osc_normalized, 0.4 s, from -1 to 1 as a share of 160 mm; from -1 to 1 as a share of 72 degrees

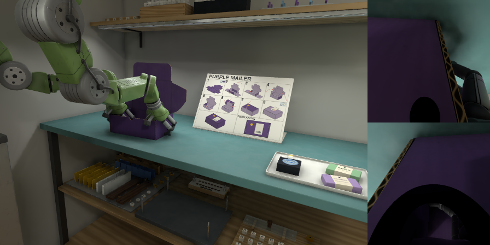R 530 -165 8, 47 -2 -88, -7 100 -6, 5, tips 16 -17 131, 18 4 126, -18 4 130, -18 -17 130. L 500 54 12, 44 6 -90, -12 99 1, 13, tips 18 16 128, 18 -13 126, -18 -14 127, -18 15 129. Base. Camera -308 -733 320, 84 47 -25, 50 -87 3

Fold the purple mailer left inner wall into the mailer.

[-0.006, -0.011, 0.008, -0.004, 0.008, -0.007, 1.00, 0.000, 0.000, 0.000, -0.013, 0.004, 0.006, -0.013, -0.001, 0.006, -0.013, -0.001, 0.000, -0.001, -0.026, 0.074, -0.008, 0.025, -0.002, 0.82, 0.000, -0.006, 0.000, 0.000, 0.000, 0.000, 0.000, 0.000, 0.000, 0.000, -0.010, 0.003, 0.000, 0.000, 0.000]
